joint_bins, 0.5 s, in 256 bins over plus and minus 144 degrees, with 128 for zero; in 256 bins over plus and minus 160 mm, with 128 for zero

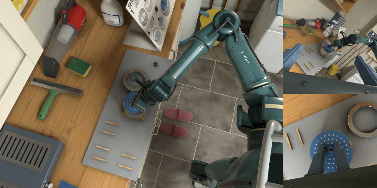R joints 117 57 -122 119 -110 70 82, 487 -275 117, 46 -14 -88, -29 -96 0, 20. L joints 26 31 16 117 -75 81 -5, 431 201 297, 35 -93 -7, -84 -34 42, 110. Torso joints 420. Base. Camera 354 106 1064, 11 -39 -91, -98 -19 -4

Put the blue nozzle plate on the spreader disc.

128 128 128 127 128 127 127 0 128 128 128 128 128 128 128 255 128 128 128 128
